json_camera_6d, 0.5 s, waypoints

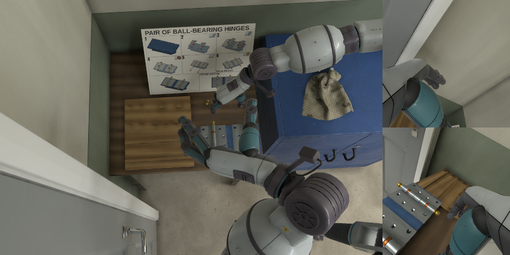R 138 -77 1365, 1 41 91, -96 25 -10, 60, tips 22 2 154, 22 110 155, 8 55 93. L 55 -24 715, -18 -77 61, 96 -28 -7, 119, tips 21 14 152, 30 -130 154, 6 -130 154. Base. Camera 1385, 0 -29 -96
{"right": {"position": [0.138, -0.077, 1.365], "rotation": [0.266, 0.880, -0.394, -0.964, 0.246, -0.100], "gripper": 0.060, "thumb": [0.022, 0.002, 0.154], "index": [0.022, 0.110, 0.155], "middle": [0.008, 0.055, 0.093]}, "left": {"position": [0.055, -0.024, 0.715], "rotation": [-0.224, -0.576, -0.786, 0.958, -0.277, -0.070], "gripper": 0.119, "thumb": [0.021, 0.014, 0.152], "index": [0.030, -0.130, 0.154], "middle": [0.006, -0.130, 0.154]}, "base": [0.000, 0.000, 0.000]}

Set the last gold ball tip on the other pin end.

{"right": {"position": [0.115, -0.094, 1.361], "rotation": [0.767, 0.573, -0.289, -0.637, 0.736, -0.231], "gripper": 0.036, "thumb": [0.022, 0.018, 0.143], "index": [0.025, 0.090, 0.136], "middle": [0.008, 0.055, 0.093]}, "left": {"position": [0.055, -0.024, 0.715], "rotation": [-0.229, -0.578, -0.783, 0.957, -0.280, -0.073], "gripper": 0.119, "thumb": [0.021, 0.013, 0.152], "index": [0.030, -0.130, 0.154], "middle": [0.006, -0.130, 0.154]}, "base": [0.000, 0.000, 0.000]}
